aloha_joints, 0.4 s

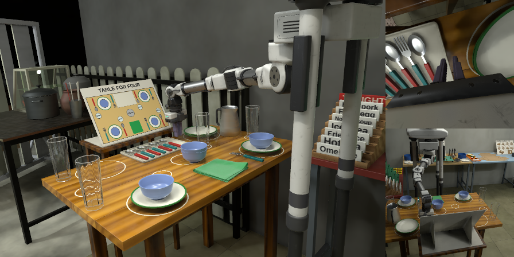R joints 29 84 -100 43 -89 79 13, 921 -107 782, 0 -5 -100, 2 -100 5, 16. Torso joints 634. Base. Camera -231 838 1216, 71 -65 -27, -68 -73 -5
[0.513, 1.473, -1.754, 0.753, -1.558, 1.384, 0.227, 0.14, 0.634, 0.000, 0.000, 0.000]

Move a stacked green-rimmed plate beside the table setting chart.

[0.506, 1.574, -1.954, 0.935, -1.773, 1.454, 0.460, 0.20, 0.634, 0.000, 0.000, 0.000]
